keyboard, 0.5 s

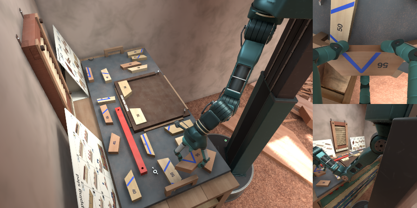R 141 743 417, -7 99 -15, 96 11 26, 67, tips 0 -39 152, 33 19 152, -42 24 153. Base. Camera 872, 0 72 69, 100 -1 0

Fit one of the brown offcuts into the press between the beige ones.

> a101 f10 w95 i4 e34 l7 x15
